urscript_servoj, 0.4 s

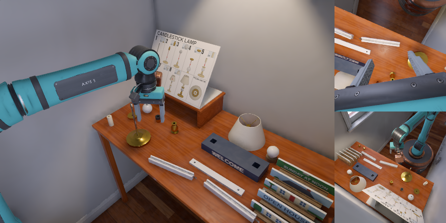R joints 16 2 91 -5 92 -45, 634 -186 267, -10 -6 -99, -48 88 -1, 79. Base. Camera 177 -690 816, 58 53 -61, 62 -78 -8
servoj([0.2806, 0.0371, 1.5812, -0.0886, 1.6018, -0.7812])
rq_move(73)
set_base([0.000, 0.000, 0.0000])

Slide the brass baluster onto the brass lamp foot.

servoj([0.1437, 0.1801, 1.4873, -0.2505, 1.5450, -1.2580])
rq_move(110)
